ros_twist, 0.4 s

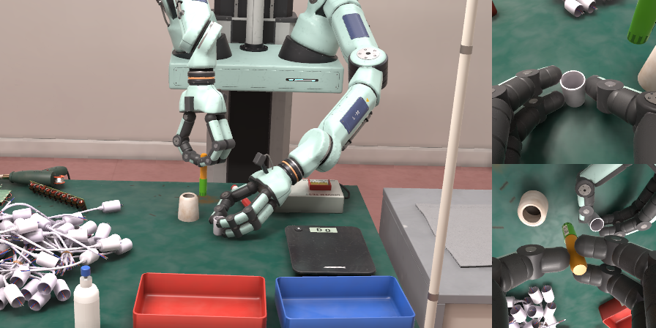R 810 -149 146, 22 4 -98, 62 76 17, 2, tips 0 -15 158, 15 10 160, -15 10 160. L 854 -102 31, 41 -78 -47, -89 -46 0, 22, tips 0 22 177, 15 -22 178, -15 -22 178. Camera 2502 -143 786, -93 5 -35, 4 100 4

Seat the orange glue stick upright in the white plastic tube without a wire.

right_twist: {linear: {x: 0.087, y: 0.069, z: -0.021}, angular: {x: 0.02, y: 0.04, z: 0.00}}
right_gripper: {position: 0.000}
right_thumb: {thumb_x: 0.000, thumb_y: 0.000, thumb_z: 0.000}
right_index: {index_x: 0.000, index_y: 0.000, index_z: 0.000}
right_middle: {middle_x: 0.000, middle_y: 0.000, middle_z: 0.000}
left_twist: {linear: {x: 0.000, y: 0.000, z: 0.000}, angular: {x: 0.00, y: 0.00, z: 0.00}}
left_gripper: {position: 0.007}
left_thumb: {thumb_x: 0.000, thumb_y: 0.000, thumb_z: 0.000}
left_index: {index_x: 0.000, index_y: 0.000, index_z: 0.000}
left_middle: {middle_x: 0.000, middle_y: 0.000, middle_z: 0.000}
